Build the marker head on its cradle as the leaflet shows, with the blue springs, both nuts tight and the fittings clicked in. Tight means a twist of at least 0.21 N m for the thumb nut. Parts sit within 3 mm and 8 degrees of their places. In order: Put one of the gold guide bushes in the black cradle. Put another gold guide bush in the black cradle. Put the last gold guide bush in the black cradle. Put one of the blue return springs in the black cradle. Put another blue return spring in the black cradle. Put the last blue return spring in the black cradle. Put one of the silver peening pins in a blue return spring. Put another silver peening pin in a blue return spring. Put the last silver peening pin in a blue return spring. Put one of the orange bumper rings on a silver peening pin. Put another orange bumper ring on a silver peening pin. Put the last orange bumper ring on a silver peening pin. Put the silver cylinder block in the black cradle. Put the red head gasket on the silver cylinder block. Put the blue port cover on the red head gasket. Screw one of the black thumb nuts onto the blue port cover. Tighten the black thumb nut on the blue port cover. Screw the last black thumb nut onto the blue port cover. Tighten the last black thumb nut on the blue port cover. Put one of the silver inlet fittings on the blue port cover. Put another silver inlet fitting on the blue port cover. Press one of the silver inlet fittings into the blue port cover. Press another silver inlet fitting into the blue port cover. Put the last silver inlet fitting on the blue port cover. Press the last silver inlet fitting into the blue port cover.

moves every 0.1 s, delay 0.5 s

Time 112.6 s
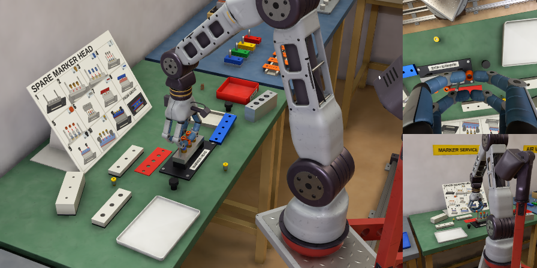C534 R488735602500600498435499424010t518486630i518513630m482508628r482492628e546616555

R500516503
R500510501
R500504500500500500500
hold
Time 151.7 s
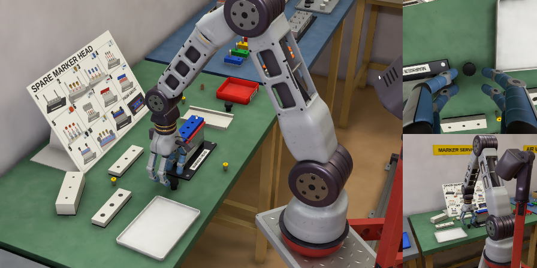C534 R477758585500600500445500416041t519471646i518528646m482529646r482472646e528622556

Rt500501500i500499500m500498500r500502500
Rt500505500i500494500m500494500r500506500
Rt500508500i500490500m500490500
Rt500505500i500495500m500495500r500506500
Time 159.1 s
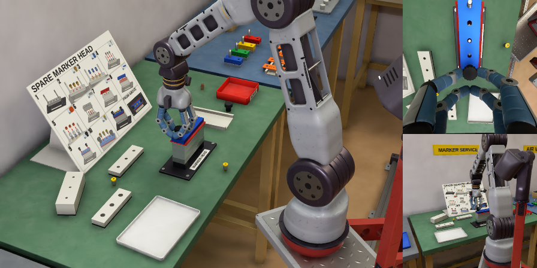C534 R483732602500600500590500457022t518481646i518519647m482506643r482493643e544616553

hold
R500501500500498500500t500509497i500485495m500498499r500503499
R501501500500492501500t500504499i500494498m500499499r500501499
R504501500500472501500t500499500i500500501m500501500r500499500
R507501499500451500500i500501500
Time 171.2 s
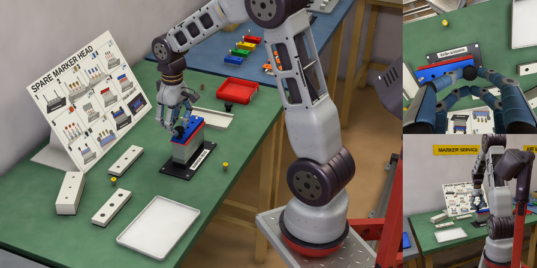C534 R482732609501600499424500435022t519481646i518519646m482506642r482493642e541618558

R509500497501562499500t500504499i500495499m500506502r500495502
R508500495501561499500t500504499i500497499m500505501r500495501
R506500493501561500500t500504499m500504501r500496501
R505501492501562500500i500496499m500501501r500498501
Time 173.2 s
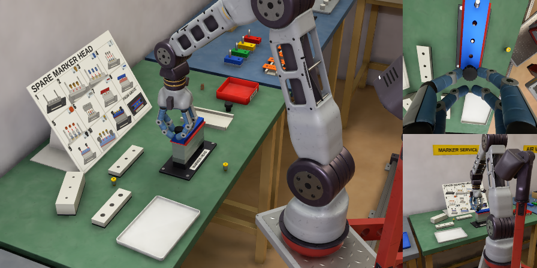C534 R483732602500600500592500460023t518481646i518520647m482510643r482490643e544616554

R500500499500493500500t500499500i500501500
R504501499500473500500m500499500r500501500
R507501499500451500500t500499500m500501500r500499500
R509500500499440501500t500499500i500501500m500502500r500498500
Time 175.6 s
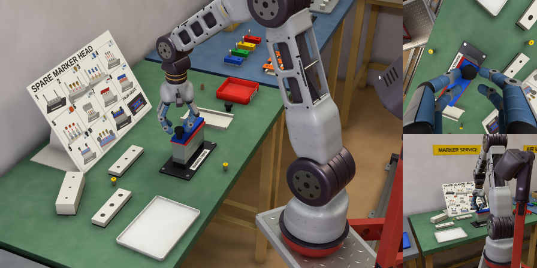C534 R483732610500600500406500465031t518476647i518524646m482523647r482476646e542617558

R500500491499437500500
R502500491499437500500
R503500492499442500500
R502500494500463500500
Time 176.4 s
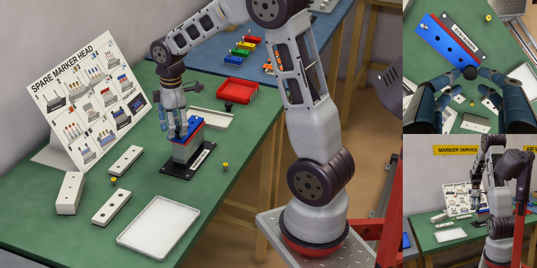C534 R481732603500600500553500415031t518476647i518524646m482523647r482476646e542617555

R500500500500504500500t500505500i500496500m500495500r500505500
R500500501500507500500
R499500502500514500500t500503500i500496500r500504500
R498501505500532500500t500504499i500495499m500495499r500504499
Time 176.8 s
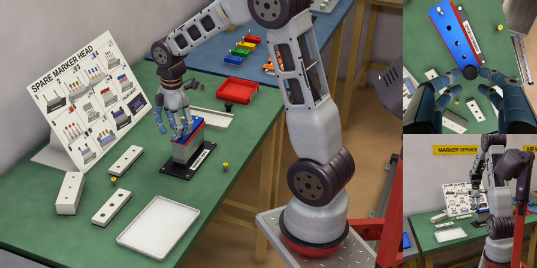C534 R481732603500600500564500423031t518476647i518524646m482523647r482476646e543616555

R497501507500550500500t500509496i500487495m500488495r500512495
R498500509500559500500t500513495i500481493m500483493r500516493
R500500509501561500500t501510496i500484495m500489496r500511496
R502500509501562499500t501511496i500485495m500496499r500504499
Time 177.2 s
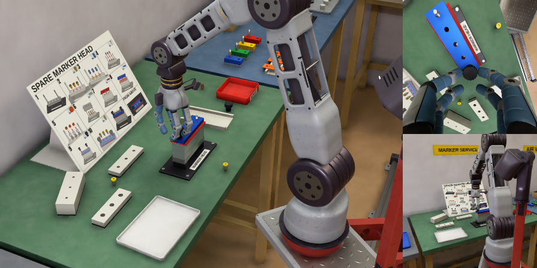C534 R481732603500600500555500416025t518480647i518521647m482518646r482481646e543617555

R504500508500562499500t500509497i500487496m500500501r500500501
R506500507500562500500t500508498i500490497m500502501r500498501
R507500506501562500500t500506498i500492497m500503501r500497501
R508500504501562500500t500505499i500494499m500505502r500495502
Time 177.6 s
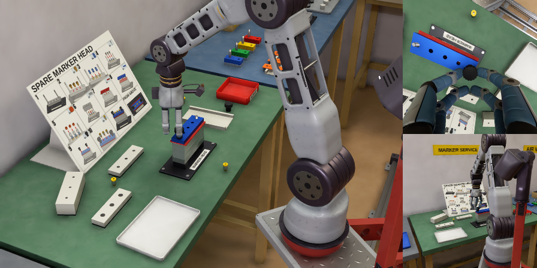C534 R480732607500600500481500402022t518482646i518520646m482506642r482493642e541617557

R509500502500561500500t500504499i500496499m500506502r500494502
R509500500500561500500
R509501498500562499500i500497499m500503501r500497501
R508500496500562499500
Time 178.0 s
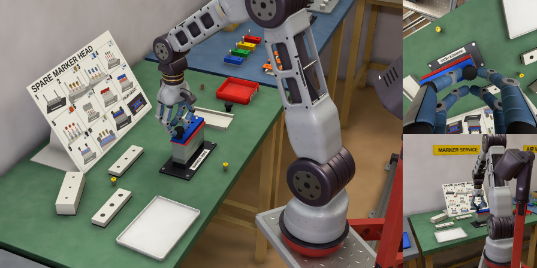C534 R483732610500600500412500453023t518481647i518520646m482508643r482491643e542617558

R507500495501562499500t500505498i500496499m500499500r500501500
R505500493501562500500i500495499
R504500492501562500500
R502501491500562500500t500507498i500494498m500499499r500502499
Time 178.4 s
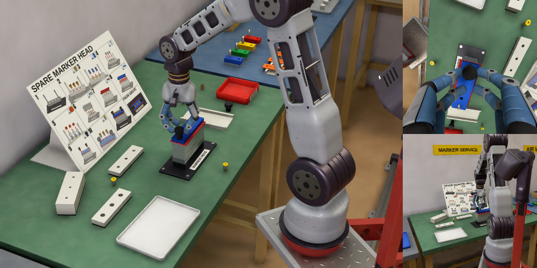C534 R486732610500600500407500538024t518480647i518520646m482513645r482486645e544617557

R500501491500562500500m500499499
R498500491500562500500
R496500492500561499500m500499500
R494500493500561499500i500493498m500499500r500501500
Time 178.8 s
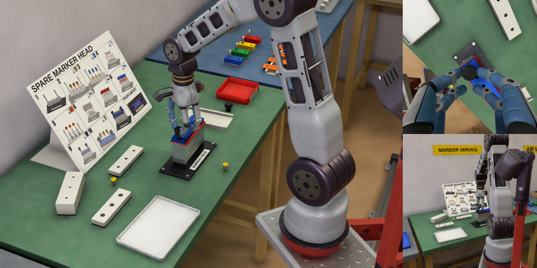C534 R489732607500600500470500595024t518480647i518520646m482513645r482486645e546615555

R493500494501562499500
R492500496501562500500
R491501498501562500500i500494498
R491500500500562500500t501505498m500501500r500499500
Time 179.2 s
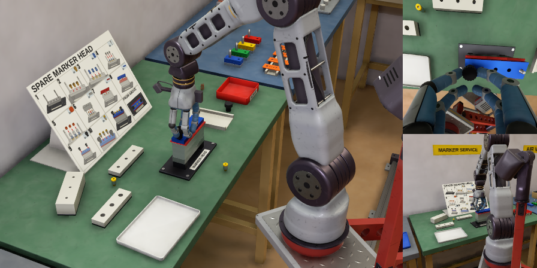C534 R488733603500600500554501584023t518481647i518520646m482511644r482488644e547615553

R491500501500558499500i500495499m500502501r500498501
R494500502500537500500
R498501501500515500500i500494498m500501500
Rt500505499i500492498m500499500r500501500
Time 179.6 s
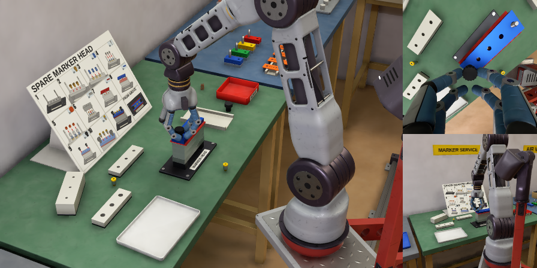C534 R485733601500600500599500511023t518481647i518520646m482511644r482488644e546615553

hold
Rt500504499i500494499m500499500
R501500500501498500500t500502500i500498500m500501500r500499500
R501500500501493500500t500500499i500501500
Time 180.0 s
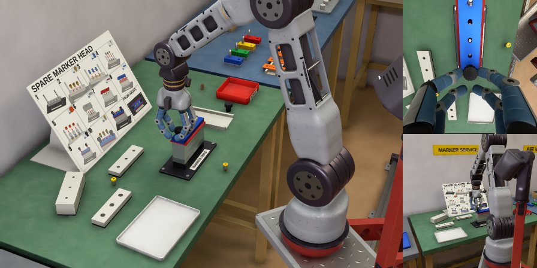C534 R483733602500600500591500458023t519481646i518521647m482512645r482487645e544616554

R504500499500473500500t500499499m500502500r500498500
R508501499499451500500i500501499m500502500r500498500
R510500500499440500500t500499500i500501499m500502500r500498500
R509500502500438500500t500497500i500503500m500504500r500496500
R508500504500438500500t500497500i500502500m500503500
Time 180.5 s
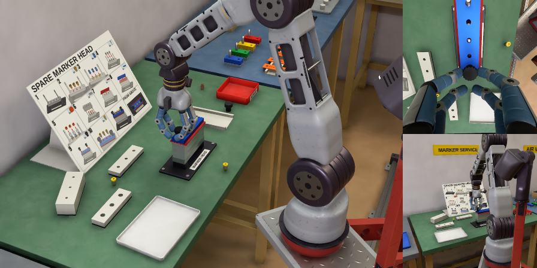C534 R483733602500600500591500459024t518480647i518521647m482512645r482487645e544616553

R508500506500437500500t500498500m500503500
R506500507499437500500m500505501r500495501
R504499508499438500500m500506501r500495501
R502500509499438500500m500505501
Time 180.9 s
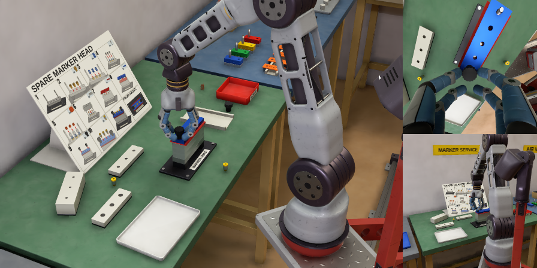C534 R486733601500600500597500525027t518479646i518522646m482514645r482485645e546615553

R501500510500437500500r500497501
R498500509500437500500m500502501
R496500509500438500500
R494500508499438500500
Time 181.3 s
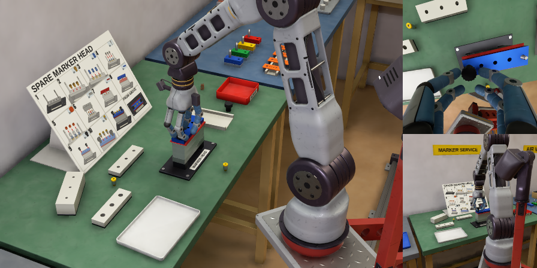C534 R489733604500600500541500591031t518476646i518524646m482519645r482480645e547615554

R493500506499437500500
R491500504500437500500
R490500502500438500500
R490500500499438500500
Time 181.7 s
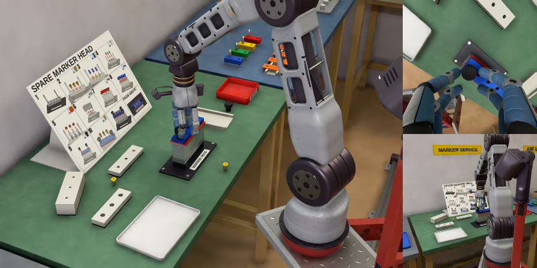C534 R489733608500600500454500589031t518476646i518524646m482523646r482477646e546616556

R491500498499437500500
R492500496500437500500
R493500495500438500500
R494500493499438500500
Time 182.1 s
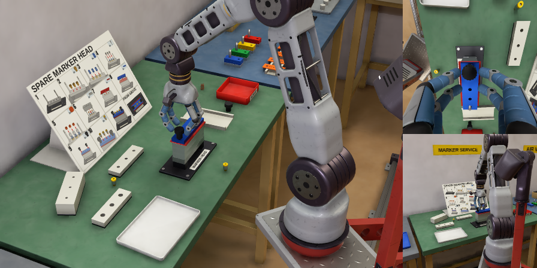C534 R485733610500600501402500520031t518476646i518524646m482523647r482477646e543617557

R495500492499437500500
R498500491499437500500
R500500491500438500500
R502500490500438500500
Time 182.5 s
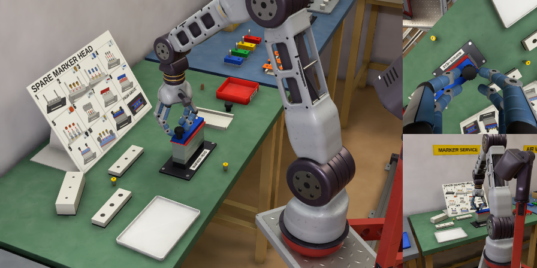C534 R482733609500600501423501436031t518476646i518524646m482523647r482477646e541617557

R503500491499442500500
R503500495499462500500
hold
hold
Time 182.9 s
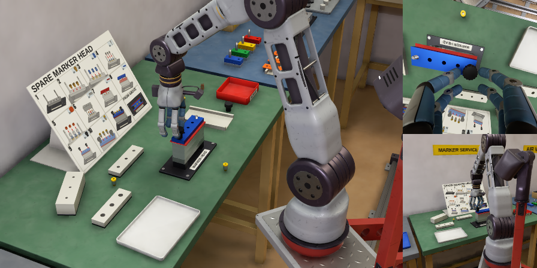C534 R480733606500600500501500400031t518476646i518524646m482523647r482477646e541617556

R500500500500500500500
hold
Rt500501500i500499500m500498500r500501500
R499500500500501500500t500504500i500496500m500495500r500505500
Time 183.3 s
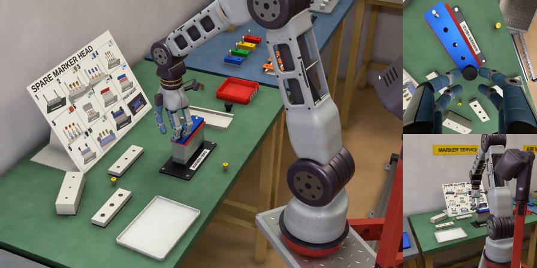C534 R481733603500600500563500422031t518476646i518524646m482523647r482477646e543616555

R499500500500503500500t500508500i500492500
R499500500500504500500t500504500i500496500m500495500r500505500
R499500501500506500500t500499500i500502500m500495500r500505500
R499500501500510500500t500501500i500499500m500498500r500502500
R499500502500517500500t500510497i500486496m500489496r500511496
R498500505500533500500t500518493i500474490m500478490r500521490
